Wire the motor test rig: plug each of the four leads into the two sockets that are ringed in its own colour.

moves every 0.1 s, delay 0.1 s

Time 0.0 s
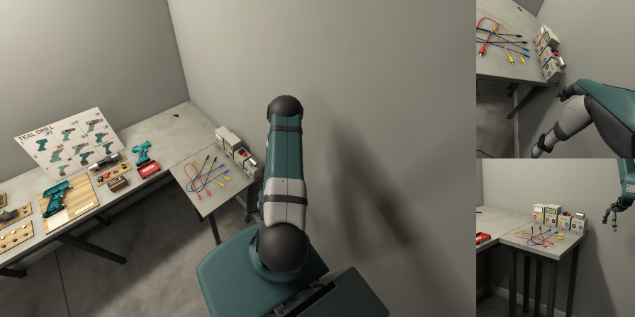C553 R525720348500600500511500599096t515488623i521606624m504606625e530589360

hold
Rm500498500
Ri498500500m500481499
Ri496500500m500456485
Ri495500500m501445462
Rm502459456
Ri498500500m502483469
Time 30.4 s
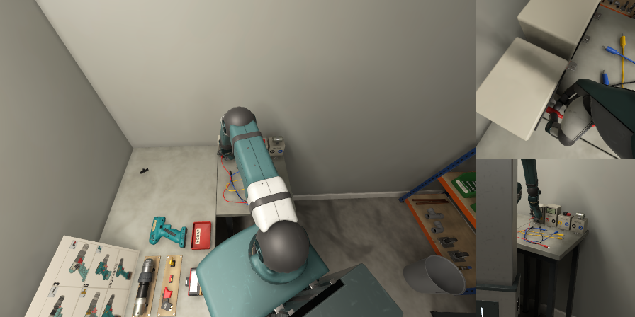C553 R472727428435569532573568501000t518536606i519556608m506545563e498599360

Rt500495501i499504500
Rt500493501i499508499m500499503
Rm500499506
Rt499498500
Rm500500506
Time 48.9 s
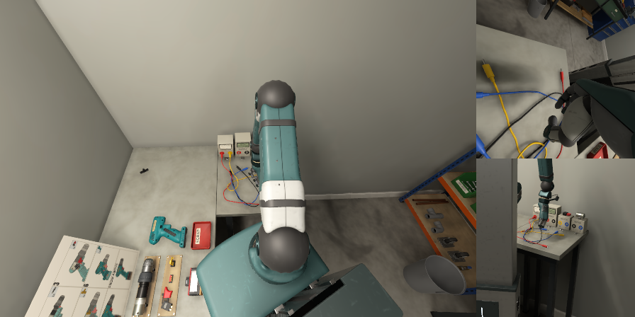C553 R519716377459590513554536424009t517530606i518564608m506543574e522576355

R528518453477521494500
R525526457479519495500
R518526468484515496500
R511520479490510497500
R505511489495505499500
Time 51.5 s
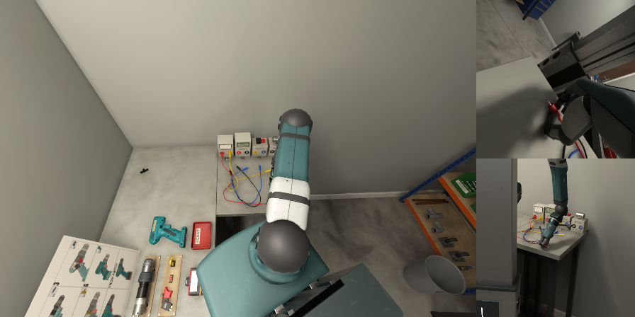C553 R539736356474596493509496401003t517533606i519560607m506544574e540602361

Ri500496501
Rt500499499i500499499
R500501500500500500500t501501498i501498498m500500498
Rt501503498i501497498m500500497
R500498500m500500497
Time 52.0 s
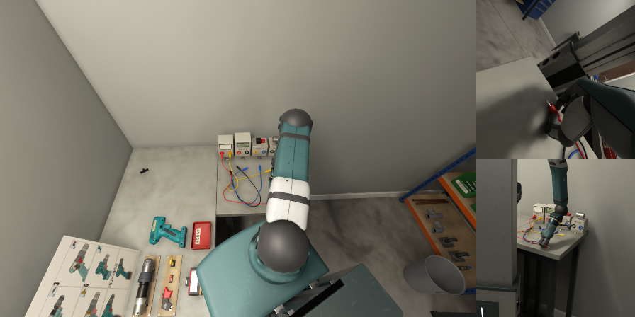C553 R540736356474596493509496401002t518534605i519557607m506544573e541602361

R500494500t500503499i500497499m500500497
R500489500504497502500t500502500i500498500m500500497
R500485500510493504500t500501500m500500497
R500486499517488507500m500500497
R500488498522483508500
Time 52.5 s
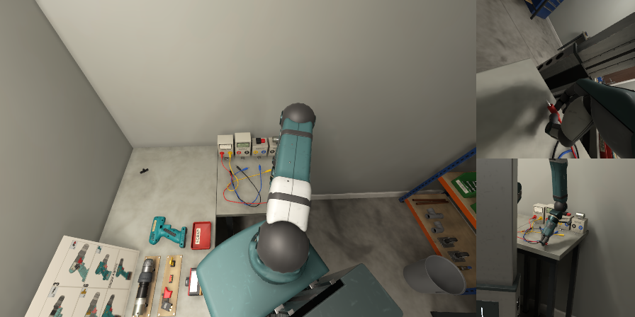C553 R539732357471596501515505401001t518534606i519557608m507544568e541596360

R500491498525480507500
R500494499525478505500
R500496499525476503500m500500501
R501498499525475501500t500502499
R501500499524475498500i500497499m500501500
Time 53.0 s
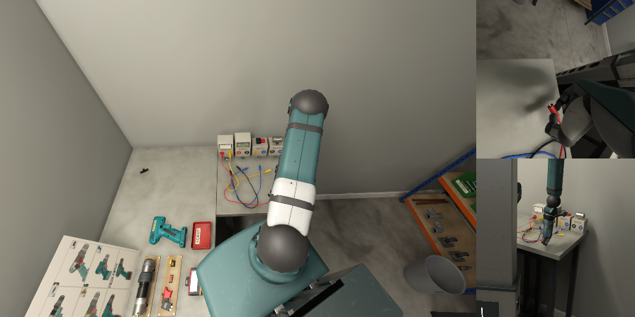C553 R539728357456586526547547425001t518534606i519557608m507544567e543582355

R501500500523475496500t500503498i500497498m500501498
R500501500523475494500i500496498m500500497
R500501500522474491500t500504498i501496498m500500497
R501501500521474489500
R501500500520475487500t500505498i501495498m500501498
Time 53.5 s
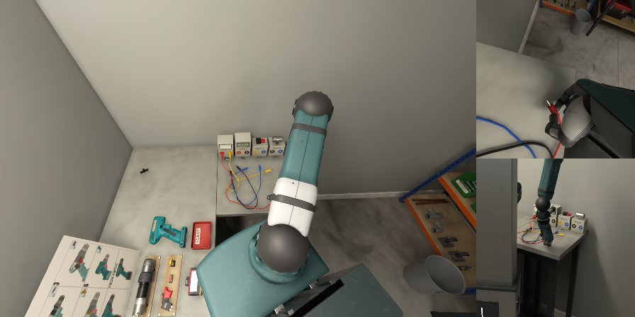C553 R539728357449578536576561477001t518534606i519557608m507544564e546582354

R501501501520476485500
R501502501519477483500
R500503500518477481500
R500504501517478479500
R500506501517479478500
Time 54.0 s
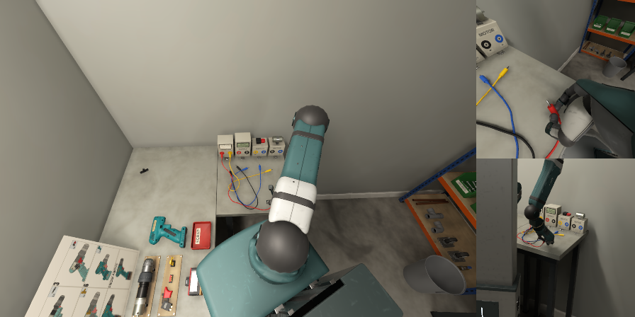C553 R540729357456580541589535530001t517534606i519556608m507545563e550596358

R500507501516481477500
R500510500512485481500
R500512500508491486500
R500513500505495493500i501496498
R499512500t500504498
